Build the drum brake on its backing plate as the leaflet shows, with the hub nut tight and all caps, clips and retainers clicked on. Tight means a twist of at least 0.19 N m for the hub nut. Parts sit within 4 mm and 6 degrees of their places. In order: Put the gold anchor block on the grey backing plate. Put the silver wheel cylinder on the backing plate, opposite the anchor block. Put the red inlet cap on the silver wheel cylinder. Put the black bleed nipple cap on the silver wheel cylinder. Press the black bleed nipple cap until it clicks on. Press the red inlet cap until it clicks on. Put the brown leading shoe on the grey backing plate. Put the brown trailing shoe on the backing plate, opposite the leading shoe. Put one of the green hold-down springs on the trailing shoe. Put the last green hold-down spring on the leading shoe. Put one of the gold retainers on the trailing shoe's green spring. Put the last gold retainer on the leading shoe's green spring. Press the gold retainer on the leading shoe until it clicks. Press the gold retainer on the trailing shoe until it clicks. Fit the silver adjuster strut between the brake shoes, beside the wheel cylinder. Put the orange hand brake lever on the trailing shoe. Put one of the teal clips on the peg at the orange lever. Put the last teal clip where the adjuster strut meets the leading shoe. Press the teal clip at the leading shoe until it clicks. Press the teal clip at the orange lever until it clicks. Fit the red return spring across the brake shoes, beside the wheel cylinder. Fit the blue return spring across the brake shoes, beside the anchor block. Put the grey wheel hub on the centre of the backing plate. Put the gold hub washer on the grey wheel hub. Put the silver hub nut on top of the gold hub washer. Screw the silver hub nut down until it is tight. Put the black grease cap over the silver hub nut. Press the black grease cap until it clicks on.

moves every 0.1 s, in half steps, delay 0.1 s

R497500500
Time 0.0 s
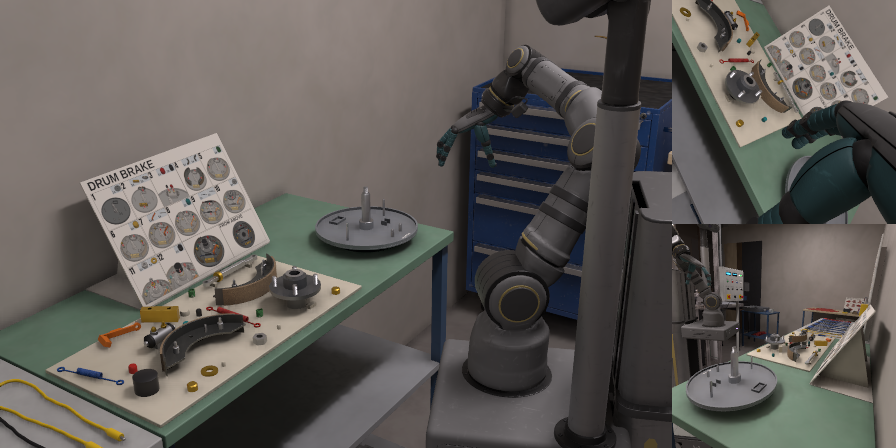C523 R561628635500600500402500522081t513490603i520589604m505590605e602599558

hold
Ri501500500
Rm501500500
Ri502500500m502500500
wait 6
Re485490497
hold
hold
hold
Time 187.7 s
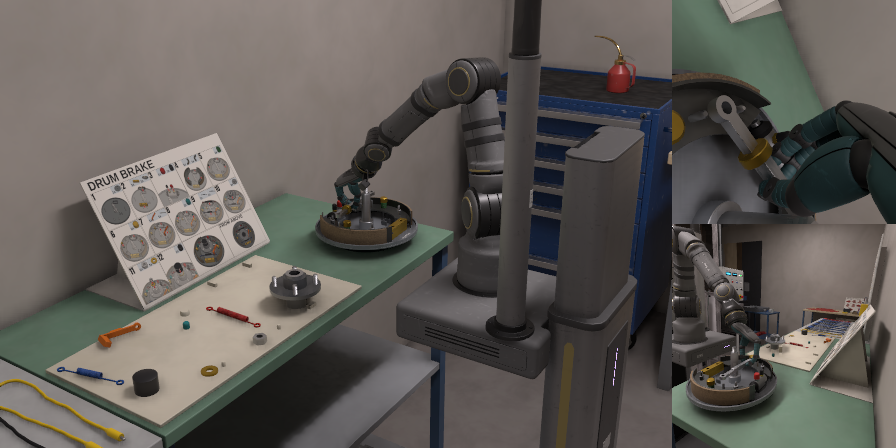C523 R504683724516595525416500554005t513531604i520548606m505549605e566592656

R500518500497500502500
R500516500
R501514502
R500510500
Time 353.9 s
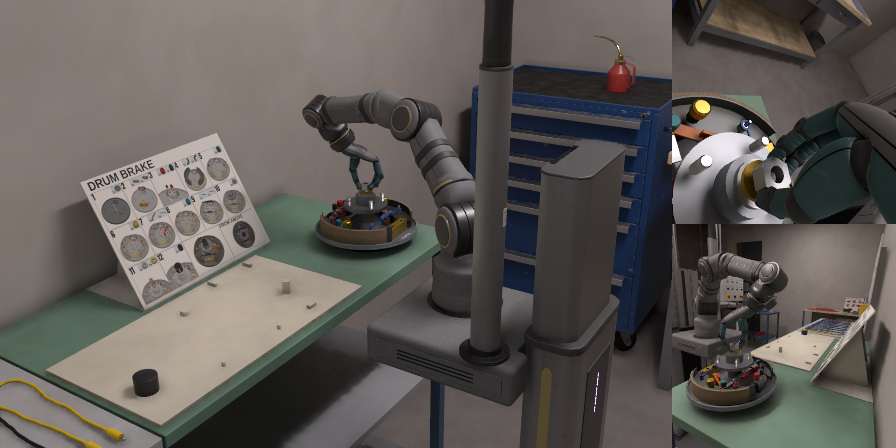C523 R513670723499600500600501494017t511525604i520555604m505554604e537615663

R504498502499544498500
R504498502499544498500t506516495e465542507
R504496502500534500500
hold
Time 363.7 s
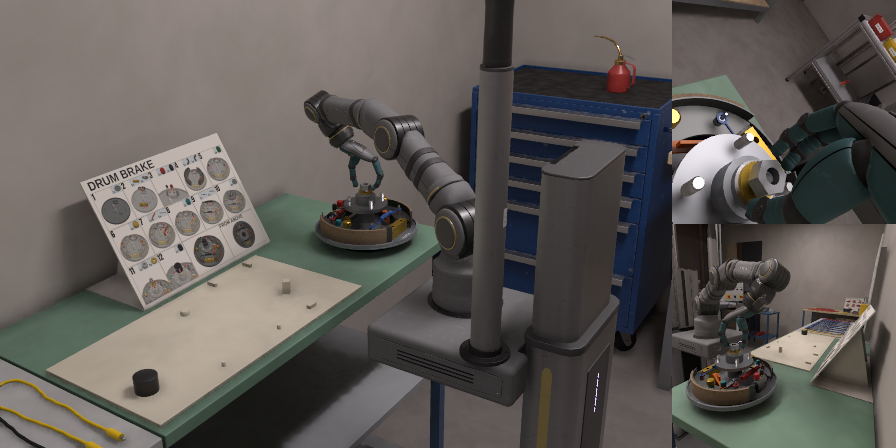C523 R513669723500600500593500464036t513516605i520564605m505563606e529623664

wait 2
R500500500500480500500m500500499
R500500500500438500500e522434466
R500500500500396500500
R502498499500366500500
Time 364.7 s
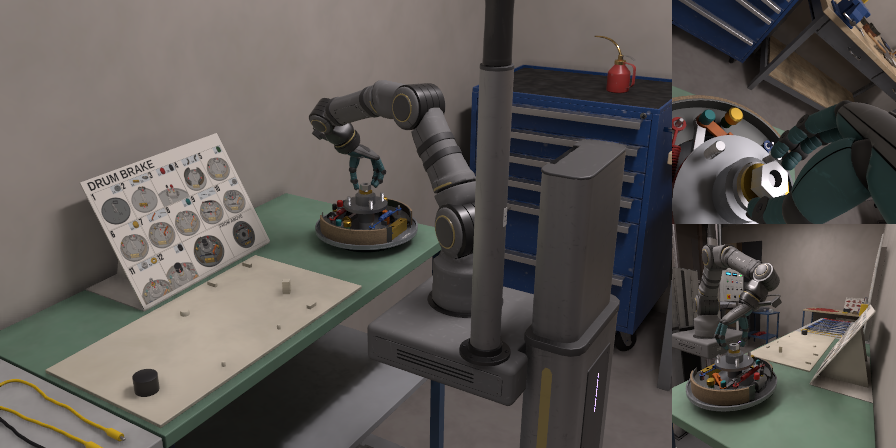C523 R513669723499600500586501550035t513516605i520563605m505563605e538603651

R500500497502344499500
R499500496500344500500
R500500497501350502500e566474452
R500498500501362502500
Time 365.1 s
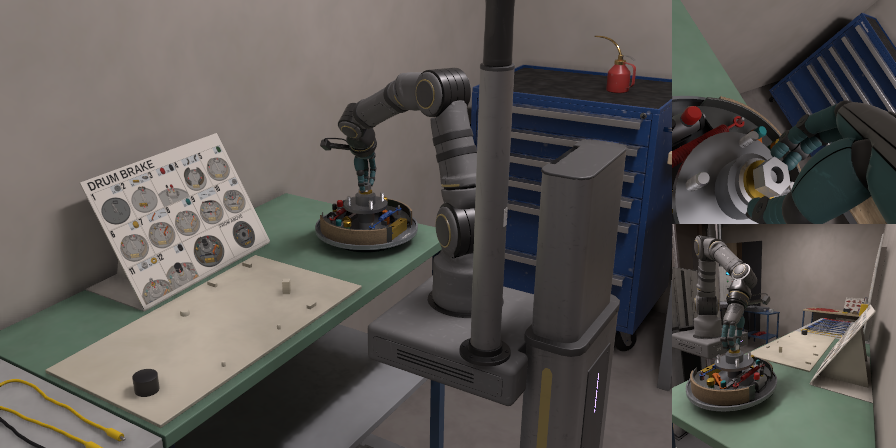C523 R513669723500600498523502597035t513516605i520563605m505563605e548593638

R501496504502374503500
R502496506502378503500e575508526
R500496507504378505500
R500492507502372506500
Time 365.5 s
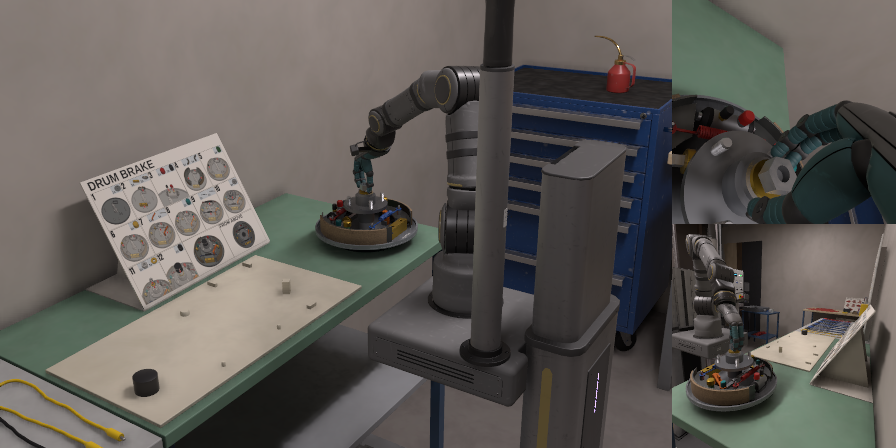C523 R513670722502600498457503590035t513516605i520563605m505563605e557592636

R498488507502362509500
R499488506502354509500
R499490506499348508500
R502492506500346507500
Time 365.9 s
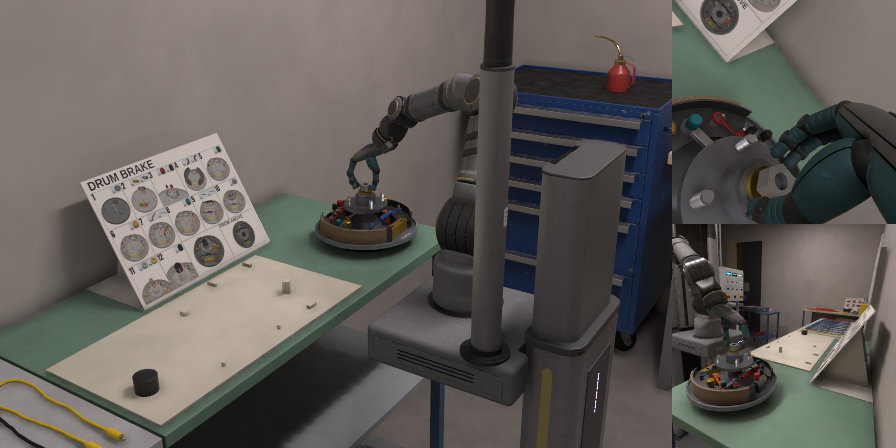C523 R513669722502600500409502541035t513516605i520563605m505563605e573599648

R502496503499346506500
R504502502498362504500
R504504499497402502500
hold
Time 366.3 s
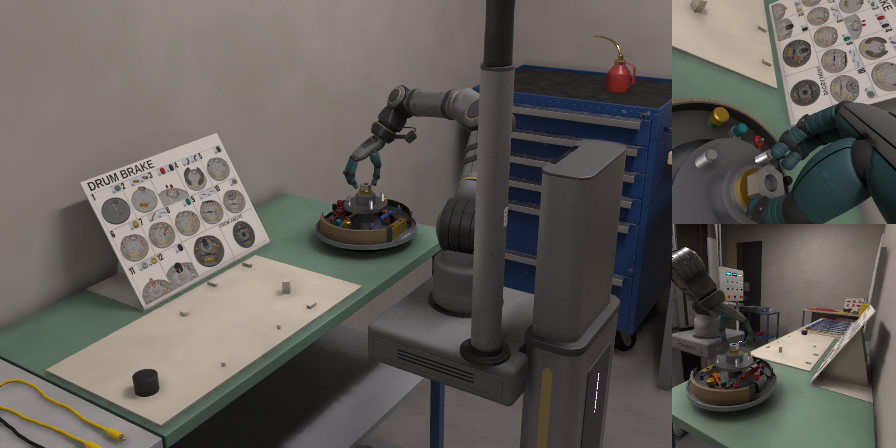C523 R513668723500600502406500466035t513516605i520563605m505563605e576615665

hold
hold
R500502500
hold
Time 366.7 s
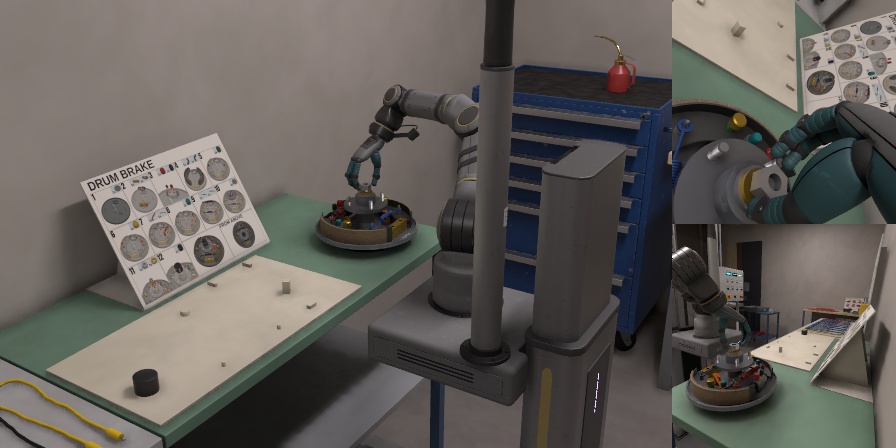C523 R513669723499600500413500451035t513516605i520563605m505563605e572621670

Rt500505499i500496500m500496500
hold
R498498501t500505500i500496500m500496500
Rt500503500i500496500m500496500
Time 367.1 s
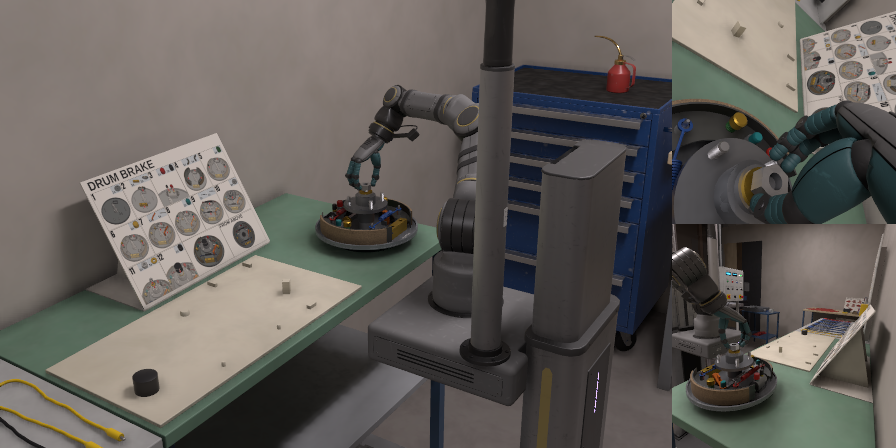C523 R513669723500600500413500451028t513519604i520560605m505560605e572621670

Rt500503500i500496500m500496500
Rt500501500i500496500m500496500
Rt500499500i500496500m500496500
Ri500496500m500496500
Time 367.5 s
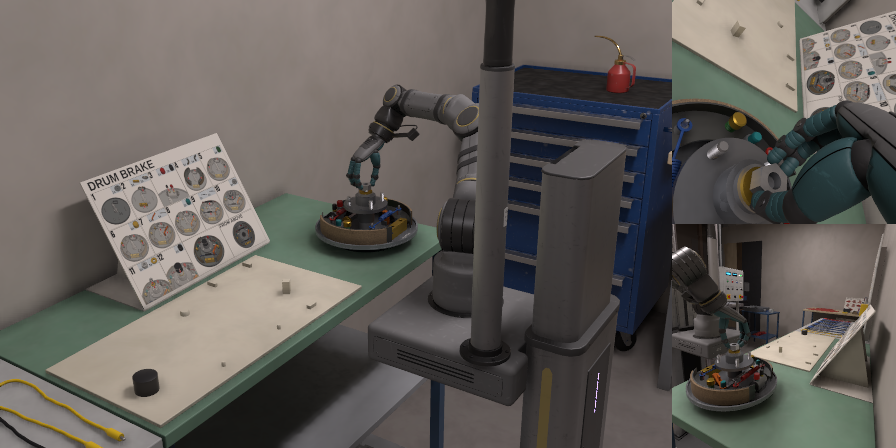C523 R513669723500600500413500451022t513521604i520556605m505555605e572621670

Ri501500500m500496500
Rt500505499i500499499m500499499
Rt500510498i500497499m500498498
Rt500511498i499496499m500497498
Rt500509498
Rt500510498i499496499m500495498
R500500500500516500500i499495499
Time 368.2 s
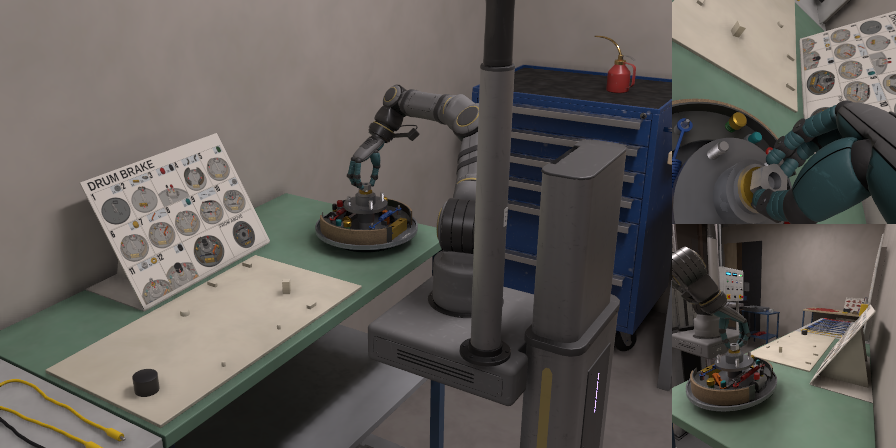C523 R513669723500600500413500451020t513522604i520554605m505554605e572621670

R498498501500558500500m500494499
R497498500499600498500
R499498498499632498500
R500500500499648498500t501512497i499494498m499494497
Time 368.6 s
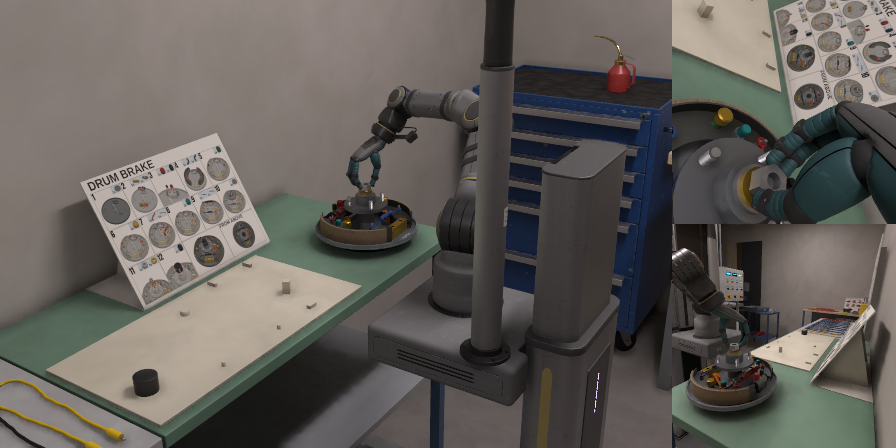C523 R513669723500600500402500478019t513522604i520554605m506554605e575617666

R500502500500654500500t501514496m499493497
R502502499500652500500t502516496i499494498
R502502499500646500500t502516495
R504502499500638500500m500492497
